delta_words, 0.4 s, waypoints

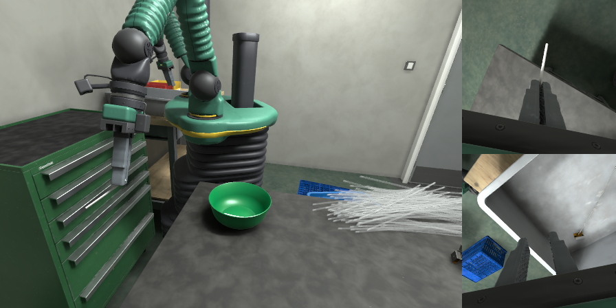R -377 207 1590, 21 95 23, -74 0 67, 30. L -219 248 431, -10 94 -32, -7 31 95, 3. Base. Camera 1310, 1 39 92, 100 -4 0

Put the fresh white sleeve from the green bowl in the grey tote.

R up 1 near 1 tipaway 0 L down 1 near 1 open 2 B496497516
